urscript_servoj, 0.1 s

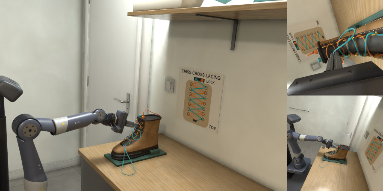R joints -5 -1 87 -27 24 118, 569 2 172, 95 -11 -29, -29 2 -96, 2. Torso joints 172. Base. Camera -205 -1167 642, 56 80 -21, 83 -56 6
servoj([-0.0870, -0.0251, 1.5147, -0.4756, 0.4258, 2.0514])
rq_move(251)
set_torso([0.172])
set_base([0.000, 0.000, 0.0000])

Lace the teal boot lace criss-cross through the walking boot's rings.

servoj([-0.0897, -0.0229, 1.5095, -0.4753, 0.4361, 2.0448])
rq_move(225)
